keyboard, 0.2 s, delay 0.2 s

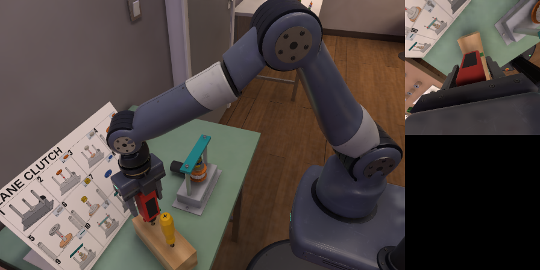R -155 567 428, 2 100 0, 74 -1 67, 62. Base. Camera 1533, -2 64 77, 100 3 0

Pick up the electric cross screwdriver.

> s1 x42
